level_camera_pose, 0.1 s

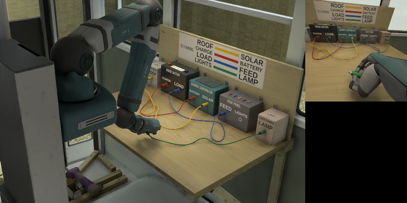R -16 780 1318, -16 80 58, 96 0 27, 2, tips 18 34 106, 18 58 108, 7 45 63. Base. Camera 806, 0 44 90, 100 -1 0
R496695579484580558596500527002t500500500i500500500m500500500 B500500500

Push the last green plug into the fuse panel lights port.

R500692579485579559598504520000t500507497i501494497
